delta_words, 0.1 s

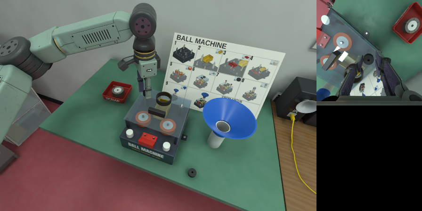R -32 410 439, 0 100 0, -35 0 94, 33. Base. Camera 556, 2 75 67, 100 -3 0

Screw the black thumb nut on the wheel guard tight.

R right 1 tipaway 0 open 3 B500500500
